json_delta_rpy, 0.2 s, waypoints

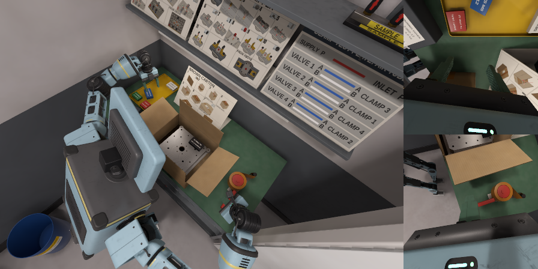R 439 -321 1137, 12 54 -84, 97 13 22, 0. L 500 522 1048, -1 -28 -96, 100 -2 0, 74. Base. Camera 172 -348 2038, 36 35 -87, 82 -56 11

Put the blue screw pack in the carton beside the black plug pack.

{"right": {"position": {"x": 0.0, "y": -0.1, "z": -0.3}}, "left": {"position": {"x": 2.4, "y": 42.2, "z": -32.9}, "rotation": {"roll": 1.4, "pitch": 0.1, "yaw": -3.0}}, "base": {"forward": 0.0, "left": -0.1, "turn_left": 0.0}}
